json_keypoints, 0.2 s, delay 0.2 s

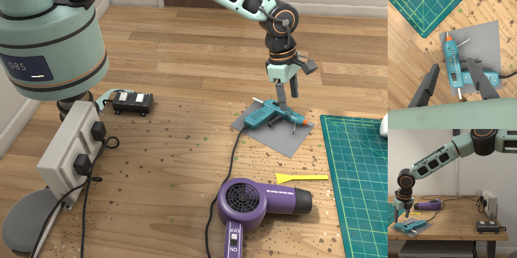R 201 785 60, 18 30 -94, 86 -51 0, 54. Camera 845 628 629, -67 -11 -74, -14 99 -2
{"arm": {"points": [178.9, 749.7, 172.5, 169.1, 804.4, 59.9, 232.5, 766.3, 60.1]}}

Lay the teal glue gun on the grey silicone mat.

{"arm": {"points": [167.4, 731.5, 232.9, 157.5, 785.4, 119.9, 220.9, 747.4, 120.4]}}
